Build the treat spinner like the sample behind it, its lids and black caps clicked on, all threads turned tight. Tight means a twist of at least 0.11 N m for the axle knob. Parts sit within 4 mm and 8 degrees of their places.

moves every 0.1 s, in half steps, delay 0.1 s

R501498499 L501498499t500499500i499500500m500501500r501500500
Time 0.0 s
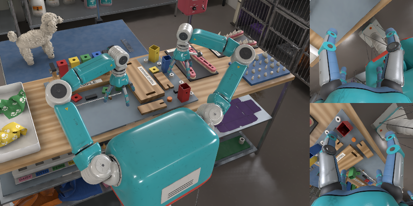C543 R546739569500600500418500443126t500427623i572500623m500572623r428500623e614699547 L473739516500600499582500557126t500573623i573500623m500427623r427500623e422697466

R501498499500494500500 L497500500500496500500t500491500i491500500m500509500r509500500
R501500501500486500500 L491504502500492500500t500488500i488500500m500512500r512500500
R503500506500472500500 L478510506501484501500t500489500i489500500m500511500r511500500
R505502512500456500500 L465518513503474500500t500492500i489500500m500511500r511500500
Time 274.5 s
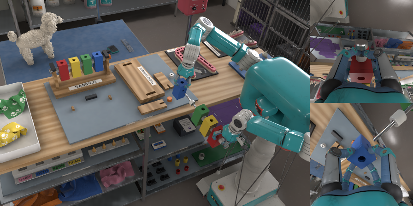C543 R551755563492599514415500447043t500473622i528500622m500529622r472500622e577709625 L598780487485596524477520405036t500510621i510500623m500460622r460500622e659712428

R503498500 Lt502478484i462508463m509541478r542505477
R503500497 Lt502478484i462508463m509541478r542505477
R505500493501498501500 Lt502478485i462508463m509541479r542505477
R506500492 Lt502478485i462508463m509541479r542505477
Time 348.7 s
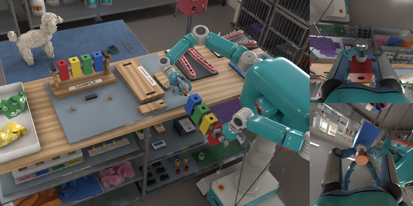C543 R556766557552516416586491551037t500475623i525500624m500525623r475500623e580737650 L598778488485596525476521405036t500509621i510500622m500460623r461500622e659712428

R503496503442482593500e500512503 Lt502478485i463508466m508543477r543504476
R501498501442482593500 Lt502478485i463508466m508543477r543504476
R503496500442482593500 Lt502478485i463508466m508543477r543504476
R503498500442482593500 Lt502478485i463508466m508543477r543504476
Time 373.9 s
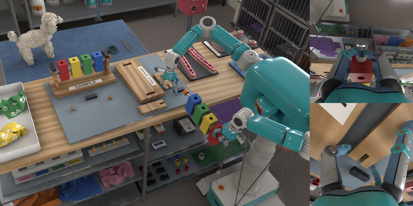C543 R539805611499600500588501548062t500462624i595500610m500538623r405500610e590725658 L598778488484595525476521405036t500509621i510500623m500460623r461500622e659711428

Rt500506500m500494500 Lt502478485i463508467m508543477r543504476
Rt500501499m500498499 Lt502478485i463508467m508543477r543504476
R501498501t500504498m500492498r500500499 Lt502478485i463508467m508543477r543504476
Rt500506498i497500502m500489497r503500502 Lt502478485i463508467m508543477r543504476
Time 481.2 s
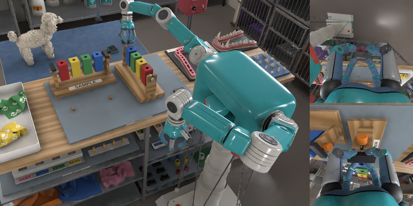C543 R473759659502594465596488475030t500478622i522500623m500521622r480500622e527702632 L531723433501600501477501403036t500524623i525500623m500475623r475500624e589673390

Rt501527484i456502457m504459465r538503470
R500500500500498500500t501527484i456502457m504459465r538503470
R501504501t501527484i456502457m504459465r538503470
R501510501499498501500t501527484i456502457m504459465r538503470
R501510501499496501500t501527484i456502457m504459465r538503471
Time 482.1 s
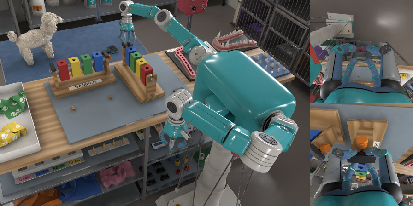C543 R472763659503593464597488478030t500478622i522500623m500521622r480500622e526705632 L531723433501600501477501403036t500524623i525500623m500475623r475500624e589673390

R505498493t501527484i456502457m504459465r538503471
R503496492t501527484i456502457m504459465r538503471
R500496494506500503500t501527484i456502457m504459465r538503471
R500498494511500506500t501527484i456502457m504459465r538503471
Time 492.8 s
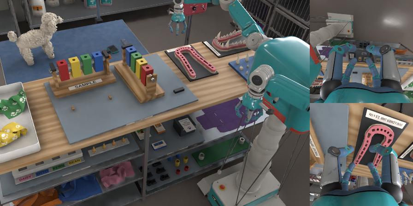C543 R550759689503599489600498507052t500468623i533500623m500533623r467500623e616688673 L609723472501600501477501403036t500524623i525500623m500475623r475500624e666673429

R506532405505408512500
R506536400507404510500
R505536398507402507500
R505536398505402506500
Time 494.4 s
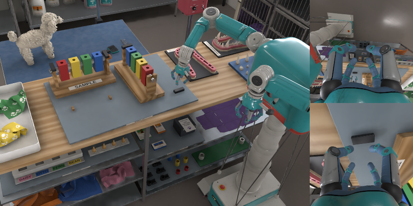C543 R554792608494599511405491531052t500468623i533500623m500533623r467500623e592715661 L608723472501600501477501403036t500524623i525500623m500475623r475500624e666674429

R502514487500488500500
hold
hold
hold
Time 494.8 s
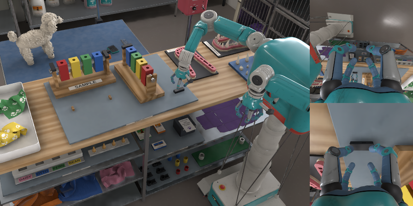C543 R554794606494599511404491525052t500468623i533500623m500533623r467500623e591717660 L609723472501600501477501403036t500524623i525500623m500475623r475500624e666674429

hold
R503506500
R503516497
R503526494
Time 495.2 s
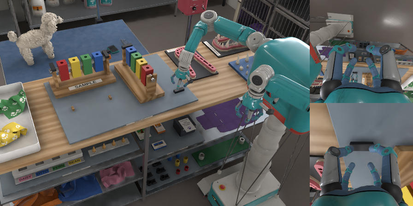C543 R554795606494599511404491526052t500468623i533500623m500533623r467500623e591717660 L609723472501600501477501403036t500524623i525500623m500475623r475500624e666674429

R504534496
R504534499
R501528499
R501518499
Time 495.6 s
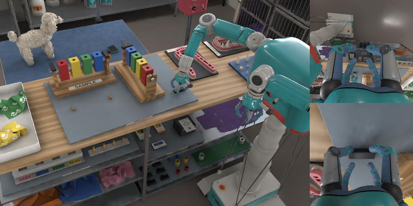C543 R555803605494599511404491526052t500468623i533500623m500533623r467500623e590722659 L609723472501600501477501403036t500524623i525500623m500475623r475500624e666674429

R501510501501500501500
hold
hold
hold
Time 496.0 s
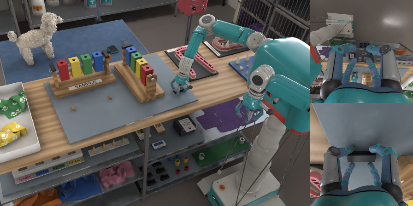C543 R555804605493599511404491526052t500468623i532500623m500533623r467500623e590723658 L609723472501600501477501403036t500524623i525500623m500475623r475500624e666674429

Rt500505500i496500500m500495500r505500500
hold
Ri495500500m500495500
Rt500505500i495500500m500494500r505500500
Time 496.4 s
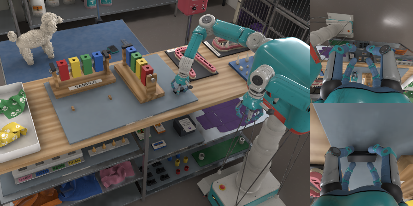C543 R555804605494599511404491526046t500469623i529500623m500529623r471500623e590723658 L609723472501600501477501403036t500524623i525500623m500475623r475500624e666674429

Rt500505500i496500500m500495500r505500500
Rt500505500i496500500m500494500
Rt500506500i496500500m500494500r505500500
Rt500507499i498500500m500497499r505500500
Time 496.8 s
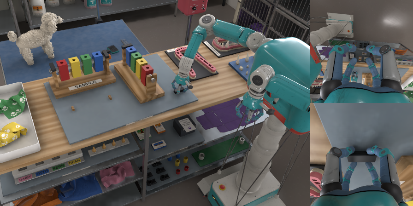C543 R555804605494599511404492526040t500470624i525500623m500523624r476500623e590723658 L609723472501600501477501403036t500524623i525500623m500475623r475500624e666674429

Rt500507499i501500500m500500499r505500500
Rt500507499r505500500
Rt500509497i488500496m500487496r510500496
Rt500523489i469500483m500469482r527500483
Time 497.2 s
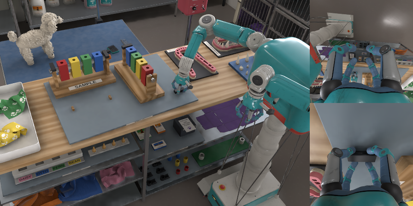C543 R555804605494599511404491526036t500473624i525500623m500522623r480500623e590723658 L609723472501600501477501403036t500524623i525500623m500475623r475500624e666674429

Rt500533479i457500468m500458467r540500467
Rt500534477i456500463m500458463r541500464
R500498503r540500465
R500490503i456500464
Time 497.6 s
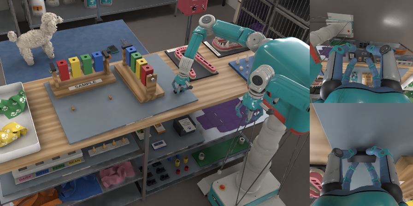C543 R555804605493599511404491526029t500477622i524500622m500519622r482500622e590723658 L609723472501600501477501403036t500524623i525500623m500475623r475500624e666674429

R494472500t500532479
R489446494503500503500i456500463
R474414486504500507500
R454386479507500510500
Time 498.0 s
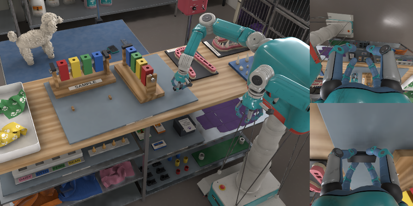C543 R553797604492599512404489526029t500477622i524500622m500519622r482500622e590720658 L609723472501600501477501403036t500524623i525500623m500475623r475500624e666674429

R436372471509498513500
R425370465511498515500
R420382462512498516500
R418406461512498516500
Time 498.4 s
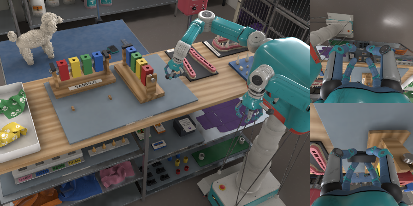C543 R535767597480596520406476523029t500477622i524500622m500519622r482500622e583712649 L609723472501600501477501403036t500524623i525500623m500475623r475500624e666674429

R420434462512498516500m501459464
R422460465512498516500
R435480470511498515500
R453496478508498512500m501459465
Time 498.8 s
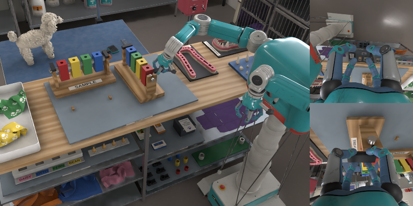C543 R518757589470591528409464519029t500477622i524500622m500519622r482500622e575712635 L608723472501600501477501403036t500524623i525500623m500475623r475500624e666674429

R471504489505500509500m501459465
R487506495i456501462m501459465
R497506500m501459465r540501465
Rm501459465r540501465
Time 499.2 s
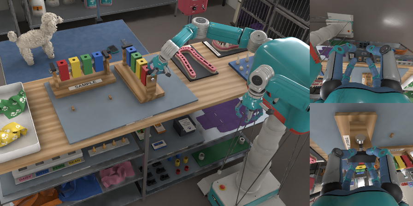C543 R514759587466589530410460518029t500477622i524500622m500519622r482500622e574713631 L608723472501600501477501403036t500524623i525500623m500475623r475500624e666674429

Ri456501463m502459465r540501465
Ri456501463m502459465r540501465
Ri456501462m502459465r540501465
R503500500499498499500i456501462m502459465r540501465
R501502501497498497500i456501462m502459465r540501465
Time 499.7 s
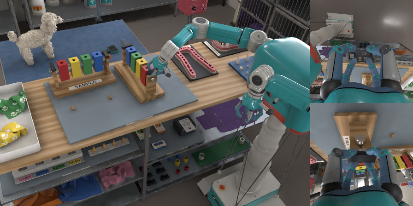C543 R514759587466590529410460518029t500477622i524500622m500519622r482500622e574713631 L608723472501600501477501403036t500524623i525500623m500475623r475500624e666674429

R500504503497498497500i456501462m502459465r540501465
R501506501496498496500i456501462m502459465r540501465
R500506500i456501462m502459465r540501465
R500506500i456501462m502459465r540501465
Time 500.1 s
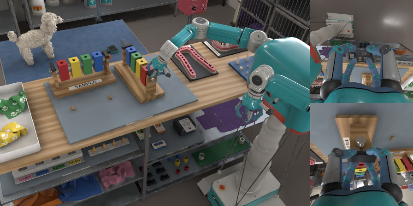C543 R514761587469591527409463518029t500477622i524500622m500519622r482500622e574714632 L608723472501600501477501403036t500524623i525500623m500475623r475500624e666674429

R501506501i456501462m502459465r540501465
R498502504t500531479i456501462m502459465r540501465
R495498507i456501462m502459465r540501465
R495496507i456501462m502459465r540501465
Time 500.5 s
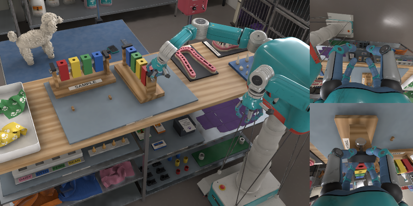C543 R513762588469591527409463517029t500477622i524500622m500519622r482500622e574714632 L608723472501600501477501403036t500524623i525500623m500475623r475500624e666674429

R497496506494500497500i456501462m502459465r540501465
R495496507483500491500i456501462m502459465r540501465
R495498507477500486500i456501462m502459465r540501465
R495500507475500485500i456501462m502459465r540501466
